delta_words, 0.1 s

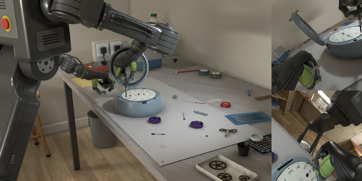R -63 427 1312, -11 99 -5, -81 -12 -58, 0, tips 17 35 107, 19 53 108, 7 45 63, -10 43 56, -22 41 51. L -152 529 1494, 36 93 -9, -88 31 -37, 3, tips 17 -34 107, 18 -60 107, 6 -43 74, -10 -40 66, -21 -39 59. Base. Camera 554, -1 33 94, 100 4 0

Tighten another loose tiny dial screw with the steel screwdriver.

R down 1 near 1 cw 4t502513493i503487491r500500500l501500501 L near 1 tipaway 0 open 1t500500500i500500500m500500499r500500500l500500500
